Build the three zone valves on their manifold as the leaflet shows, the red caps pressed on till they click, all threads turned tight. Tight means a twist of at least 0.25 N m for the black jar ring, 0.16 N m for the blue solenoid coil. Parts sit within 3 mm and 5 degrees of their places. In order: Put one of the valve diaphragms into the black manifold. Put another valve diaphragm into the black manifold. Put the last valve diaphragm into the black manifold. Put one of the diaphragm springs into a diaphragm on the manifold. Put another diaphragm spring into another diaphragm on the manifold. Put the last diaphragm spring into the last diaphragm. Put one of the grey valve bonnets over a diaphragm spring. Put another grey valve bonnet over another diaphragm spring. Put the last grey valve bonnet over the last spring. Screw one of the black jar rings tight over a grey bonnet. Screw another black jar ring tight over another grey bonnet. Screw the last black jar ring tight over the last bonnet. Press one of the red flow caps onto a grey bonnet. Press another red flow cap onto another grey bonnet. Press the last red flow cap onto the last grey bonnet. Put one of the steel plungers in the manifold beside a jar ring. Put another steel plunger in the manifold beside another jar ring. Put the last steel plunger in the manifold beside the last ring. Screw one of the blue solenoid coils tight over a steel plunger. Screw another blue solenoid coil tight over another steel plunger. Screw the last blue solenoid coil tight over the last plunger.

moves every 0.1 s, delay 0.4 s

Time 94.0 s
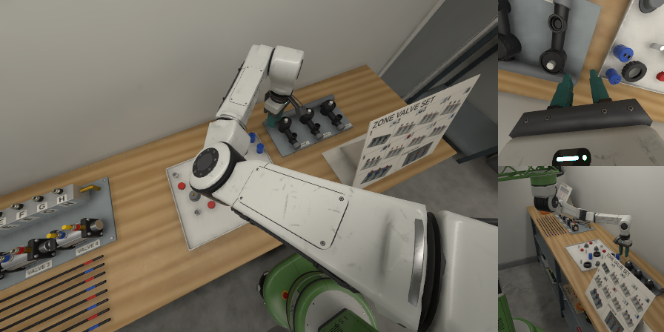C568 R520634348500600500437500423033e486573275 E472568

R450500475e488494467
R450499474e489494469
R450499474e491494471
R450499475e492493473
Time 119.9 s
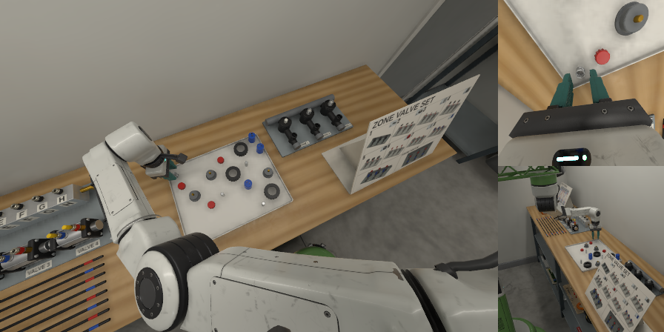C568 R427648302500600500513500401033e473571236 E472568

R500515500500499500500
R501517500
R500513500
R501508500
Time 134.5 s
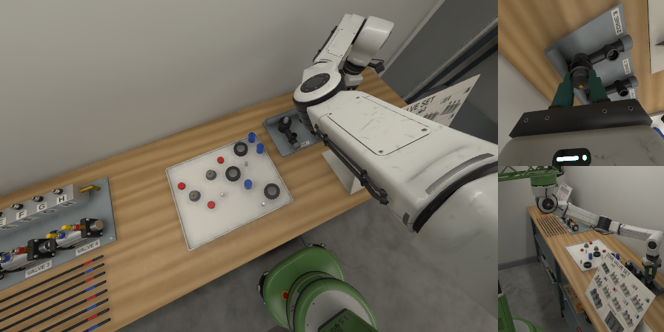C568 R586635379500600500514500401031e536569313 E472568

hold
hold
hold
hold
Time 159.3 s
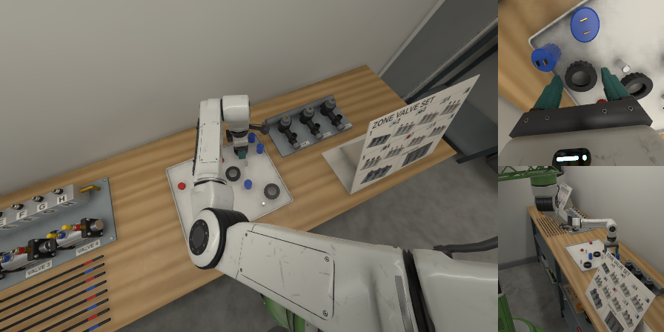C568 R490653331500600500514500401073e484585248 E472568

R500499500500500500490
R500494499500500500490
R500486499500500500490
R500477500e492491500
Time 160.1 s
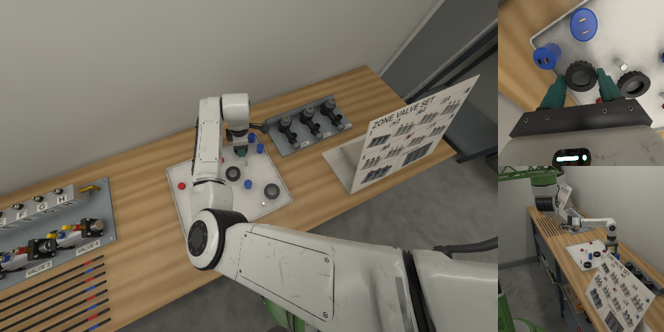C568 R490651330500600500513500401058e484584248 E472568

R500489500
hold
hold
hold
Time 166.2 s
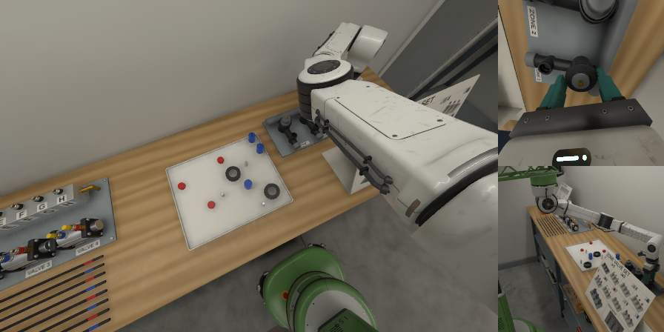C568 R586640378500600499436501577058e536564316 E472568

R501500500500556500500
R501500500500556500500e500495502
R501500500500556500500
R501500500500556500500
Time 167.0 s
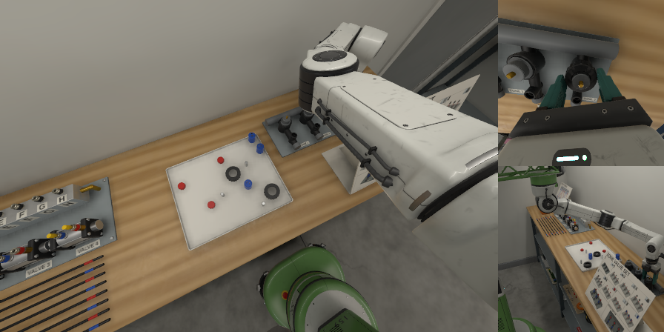C568 R586640379500600500580500561058e535560317 E472568

R501500499499513500500
hold
R500500500500500500500
R499499500
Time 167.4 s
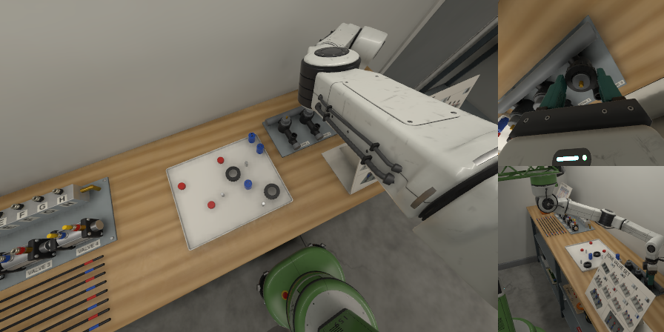C568 R586640379500600500599500486058e535559318 E472568

hold
hold
hold
R500505500
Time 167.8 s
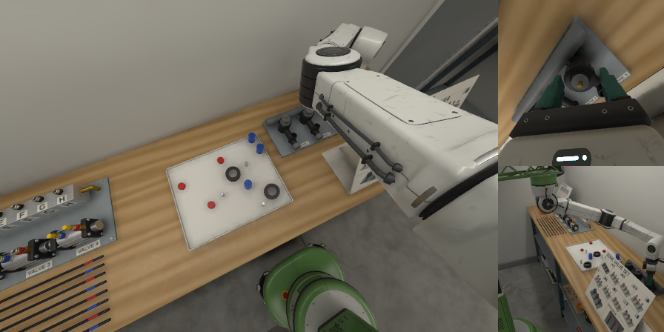C568 R587640379500600500597500475068e536559318 E472568

R500509500500496500500
R500507500500477500500
R500502500501456500500
R500500500501445500500e499502499
R500500499500443500500
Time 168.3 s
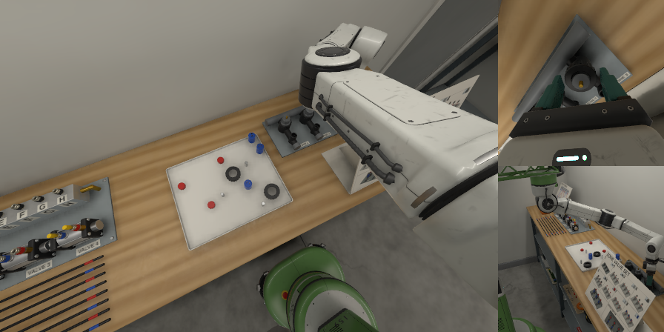C568 R586641379500600500597500475068e536559318 E472568

R500499500500442500500
R500500500500442500500
R500499500500442500500e500502500
R501500500500443500500
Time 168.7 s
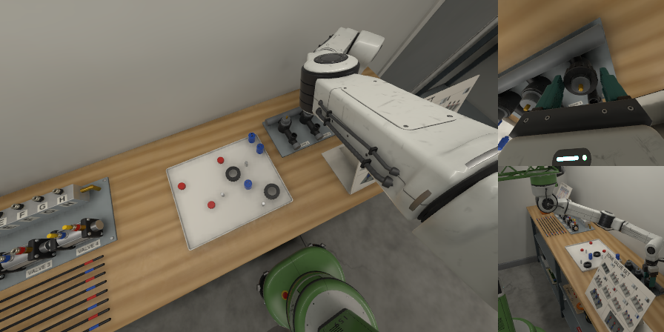C568 R587643378500600500596500527068e536561317 E472568

R500500500500443500500
R500500499500442500500e500503498
R500499499500442500500
R500499500500443500500
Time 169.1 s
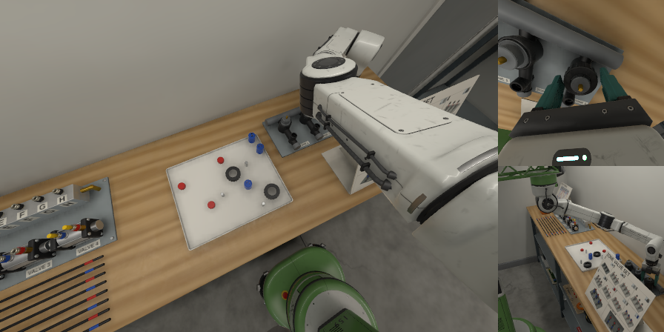C568 R586643379500600500545500589068e536563316 E472568

R500500500500443500500
R500500500500442500500e501503498
R500500499500442500500
R500499500500442500500
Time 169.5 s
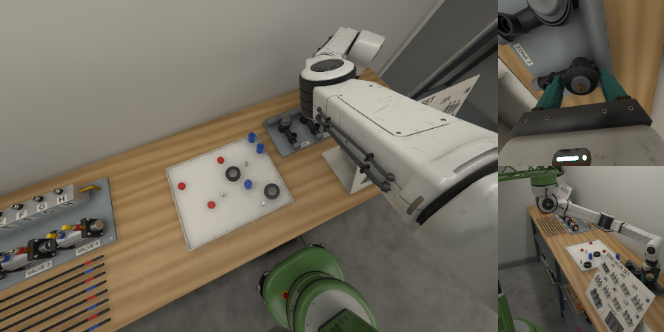C568 R586643378500600500474500597068e537564316 E472568

R500500500500443500500
R501500500500443500500e501503499
R501500499500442500500
R500499500501442500500
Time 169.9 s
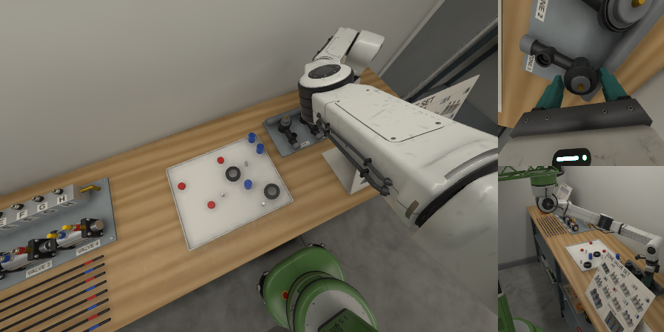C568 R586643379500600500411500546068e537566315 E472568

R500499500500442500500
R500499500500443500500e502504498
R500500499500443500500
R500500500501442500500
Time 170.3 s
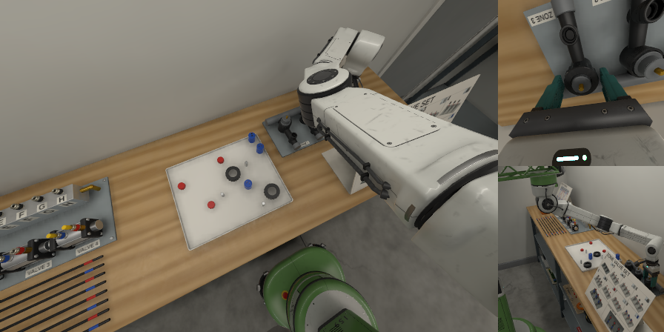C568 R587643379500600500411500455068e537568314 E472568

R500500500500442500500e502505497
R501500500500443500500
R500499500500443500500
R500499499500446500500
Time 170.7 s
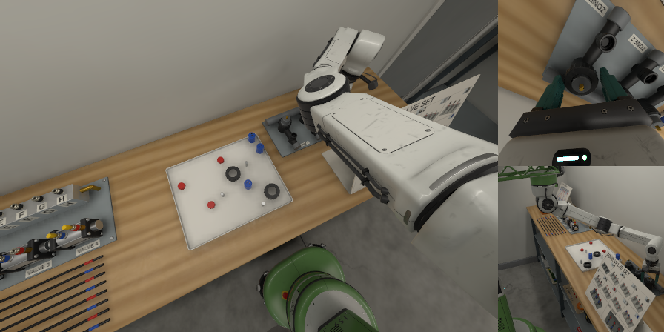C568 R587642379500600500463500407068e538570313 E472568

R500500500500465500500
R500500500
R500500500501498500500
R500500500501500500460
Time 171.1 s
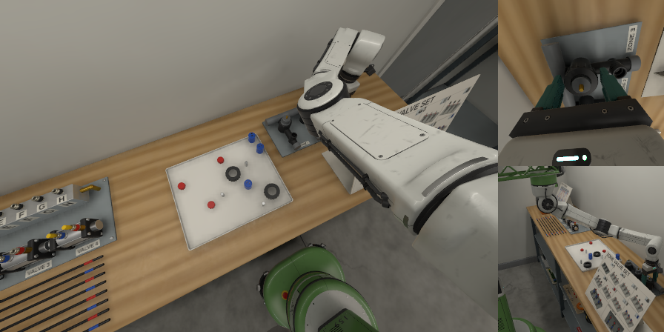C568 R587643379500600500553500415068e540573311 E472568

R500500500500500500460
R500499500500500500460
hold
hold
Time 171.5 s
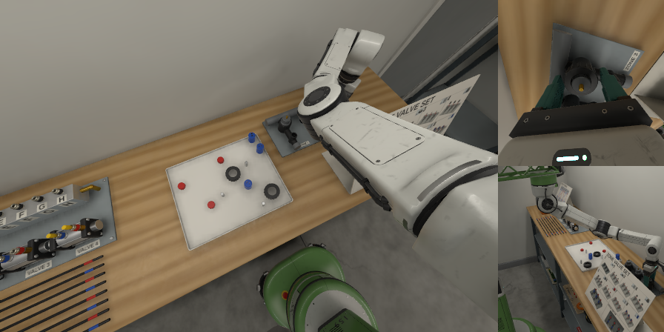C568 R586643379500600500576500435068e540575311 E472568

R500500499500500500460
R500500499500500500490e499496502
R500500499500500500490e499497502
R500500499500500500490
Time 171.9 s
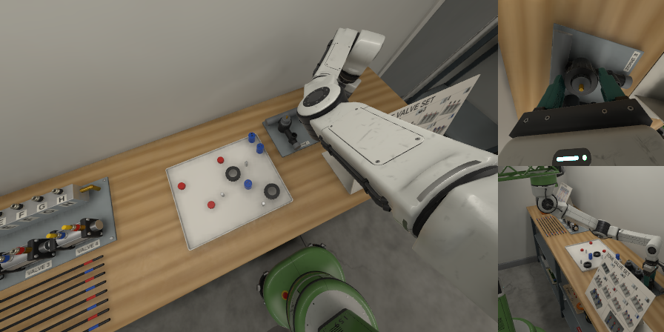C568 R587642379500600500576500435060e540575310 E472568

hold
hold
hold
hold
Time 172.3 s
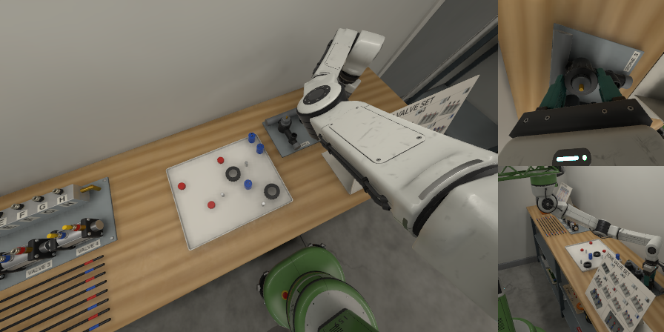C568 R587643379500600500576500435058e540574311 E472568

R500500499499524500500
R500500499499547500500
R500501499500557500500
R500501500500557500500e497492504
R500501500500557501500
R500501500500558501500
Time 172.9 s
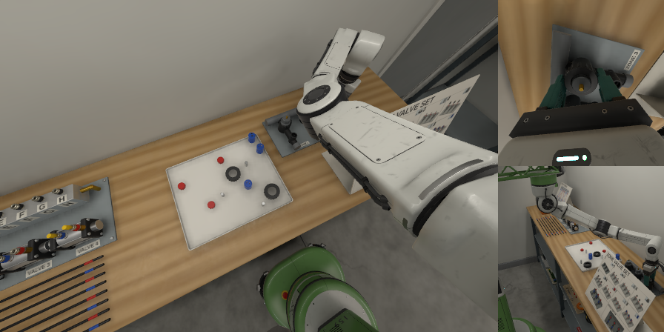C568 R587643379500600500568500427058e539574311 E472568

R500501500500558500500
R500501500500558500500e498493504
R500501500500557501500
R500501501500557501500
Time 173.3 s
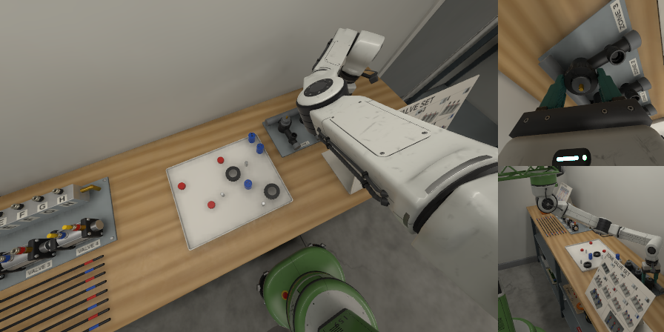C568 R587643379500600500493500400058e538571312 E472568

R500501501500558501500
R500501501500558501500
R500501501500558501500e500492504
R500501501500558501500
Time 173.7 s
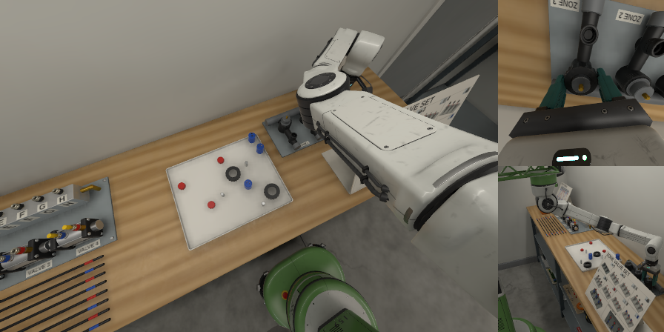C568 R587643378500600500421500438058e537569314 E472568

R500501501500558501500
R501501501500557501500
R501501501500557500500e500494503
R501501501501558500500
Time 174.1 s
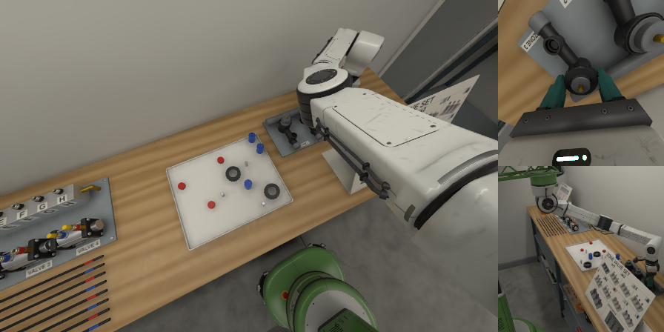C568 R586643378500600500401500517058e537567314 E472568

R501501501501558500500
R501501500500558500500
R502501500500558500500e501495502
R502501500500558500500
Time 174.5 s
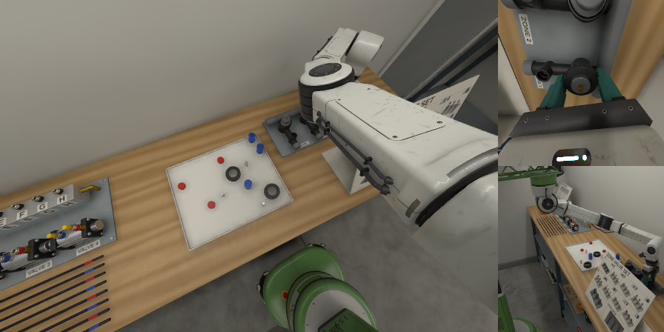C568 R586643378500600499446501584058e537565316 E472568

R501501500500558500500
R501501500500558500500
R501501499500558500500e500495502
R501501499500558500500
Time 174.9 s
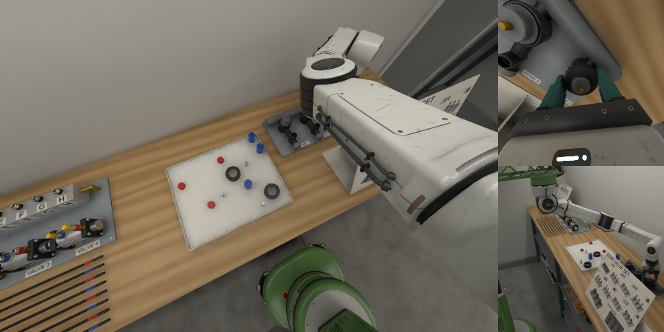C568 R586643379500600500526500597058e537563316 E472568

R501501499500557500500
R501501499500554500510
R501500499500535500500
hold
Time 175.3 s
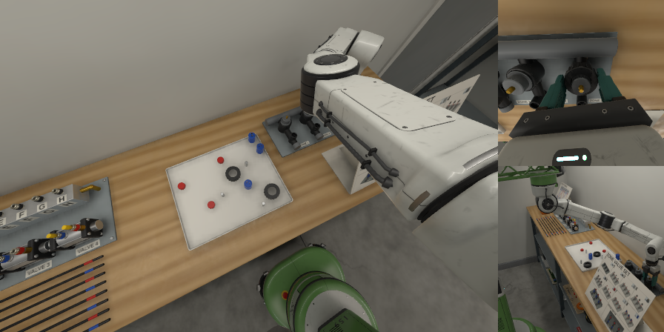C568 R586643379500600500589500545058e537562317 E472568

R500500499500502500500
hold
R500500500
hold
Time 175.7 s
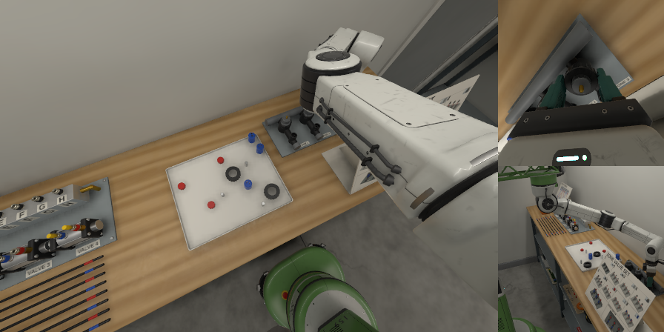C568 R586643379500600500597500477058e536561317 E472568

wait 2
R500499500500477500500e500498501
R500499500500454500500
R500499500500443500500
R500500500500442500500
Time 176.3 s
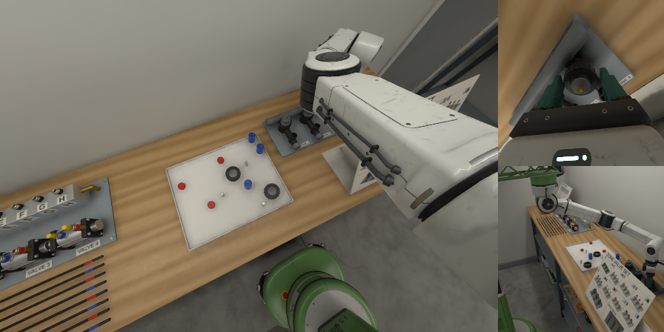C568 R586644378500600500597500475068e536561317 E472568

R500500500500442500500e500502499
R500500500500443500500
R500499500500443500500
R500500500500442500500
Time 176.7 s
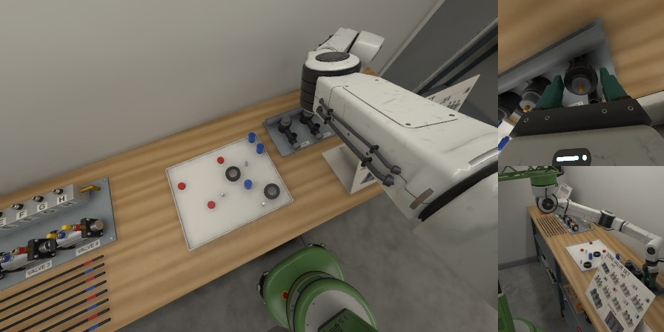C568 R586643379500600500599500516068e536561317 E472568

R500500500500442500500e501502499
R500500499500442500500
R500499500501443500500
R500500500500443500500
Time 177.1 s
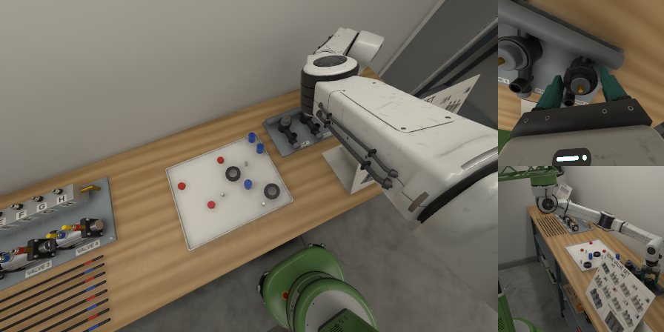C568 R586643379500600500545500589068e537563316 E472568

R500500500500442500500e502502500
R501500499500442500500
R500499500500443500500
R500500500500443500500
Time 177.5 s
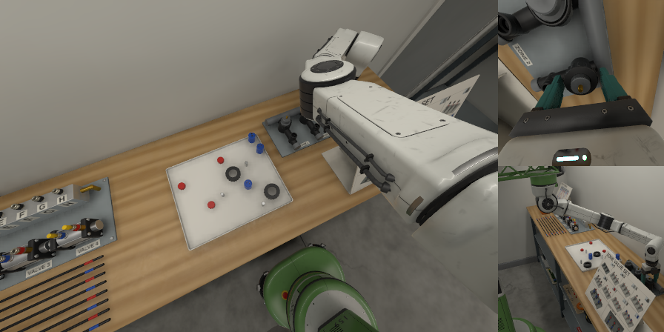C568 R586643379500600500464500593068e537565316 E472568

R500500500500442500500
R501500499500442500500e501503498
R500499499500442500500
R500499500500443500500
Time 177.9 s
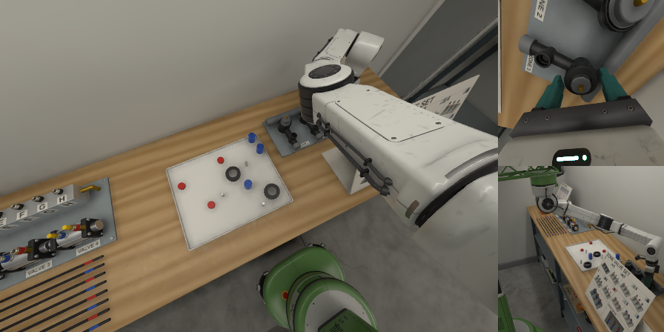C568 R586644379500600500407500536068e537566315 E472568

R500500500500443500500
R501500500500442500500e501504498
R500499500501442500500
R500499500501443500500
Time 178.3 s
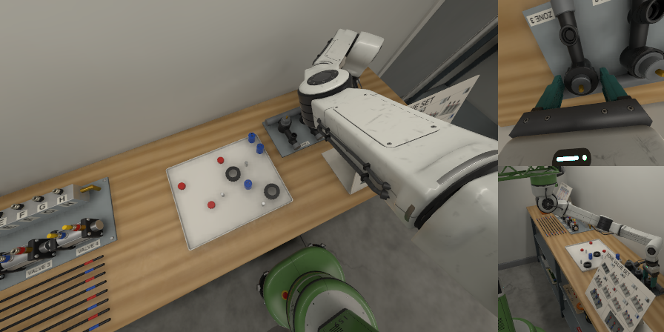C568 R586644379500600500406500465068e538568314 E472568

R500500499500443500500
R500500499500442500500e502505497
R500500500500442500500
R500499500500446500500
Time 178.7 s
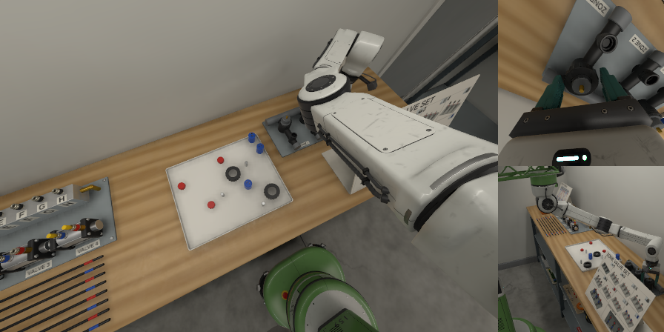C568 R587643379500600500473500404068e538570313 E472568

R500500500500466500500
R500500500501487500500
hold
R500500500500500500460
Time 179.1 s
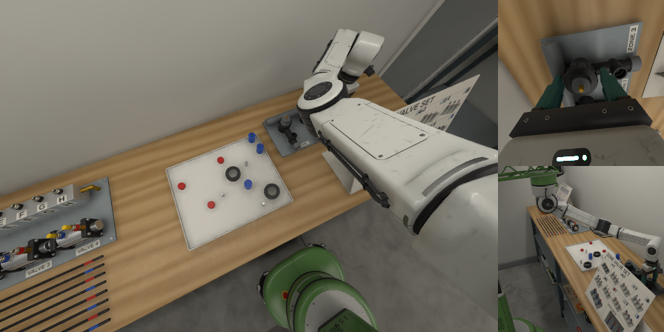C568 R586643379500600500553500415068e539573311 E472568

R500499500500500500460
R500499500500500500460
hold
R500500500500500500460
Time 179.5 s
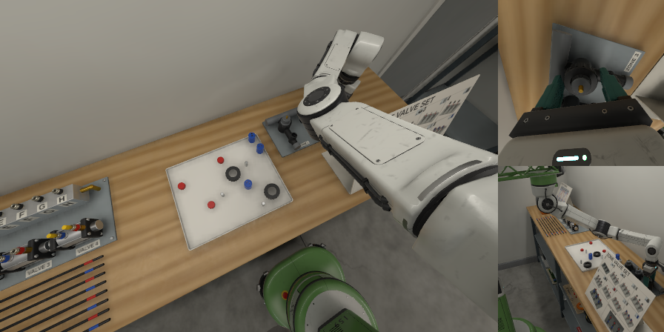C568 R587643379500600500576500435068e540575311 E472568

R500500499500500500490
R500500499500500500490
R500500499500500500490
hold
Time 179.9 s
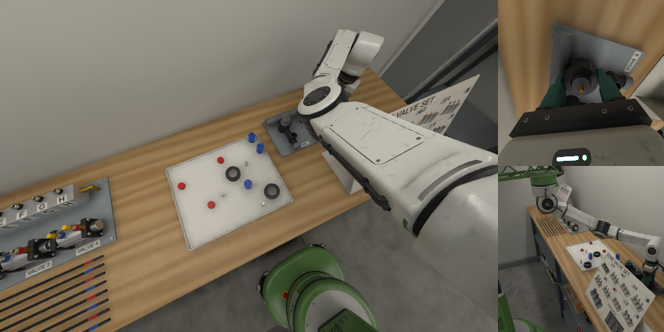C568 R586643379500600500576500435058e540574311 E472568

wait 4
R500500500500523500500e499495504
R500500499499547500500
R500500500500557500500
R500500500500557500500
R500500500500558501500e498492505
R500500500500558501500
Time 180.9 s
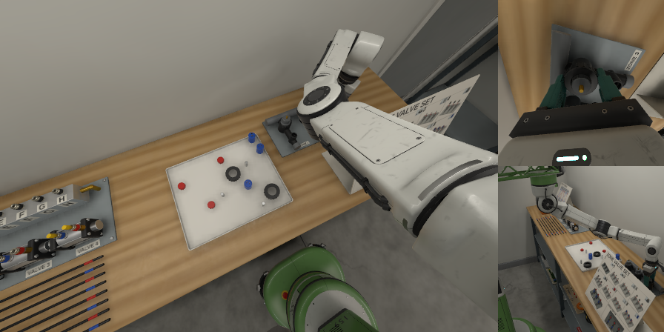C568 R586643379500600500574500433058e540574311 E472568

R500500500500558501500
R500500500500557500500
R500500500500557500500e499492504
R500500500500558501500
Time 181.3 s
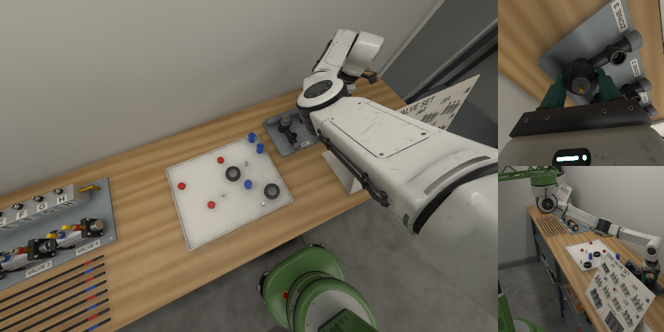C568 R587643379500600500492500400058e538571312 E472568

R500500500500558501500
R500500501500558501500
R500500501500558501500
R500500501500558501500e500493504
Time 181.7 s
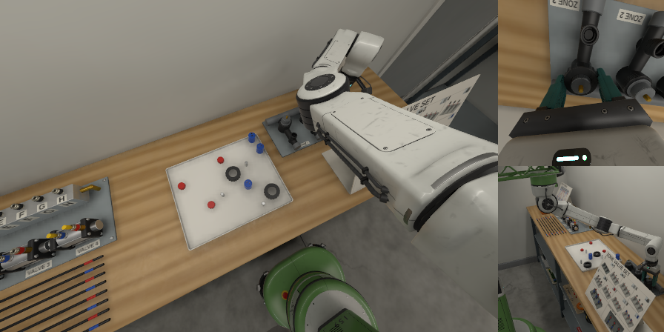C568 R587644378500600500421500438058e538569313 E472568

R500500501500557501500
R501500501500557501500
R501500501500558501500
R501500500501558500500e499495503
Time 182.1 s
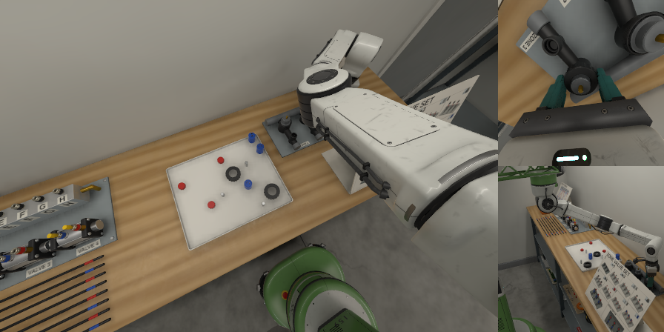C568 R586644378501600500401501517058e537568314 E472568

R501500500501558500500
R501500500501558500500
R501500500500558500500
R501500500500558500500e501494503
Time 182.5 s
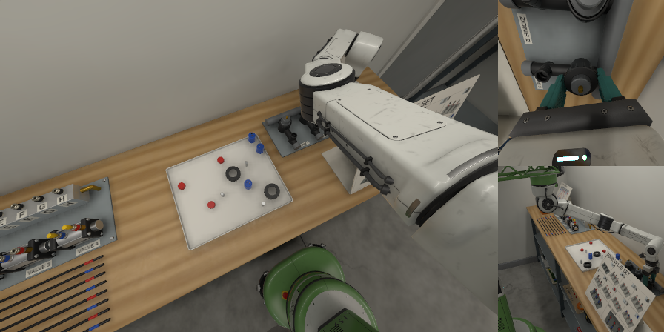C568 R586644378500600499446501584058e537565315 E472568

R501500500500558500500
R501500500500557500500
R501500500500557500500
R501500500500558500500e499495501
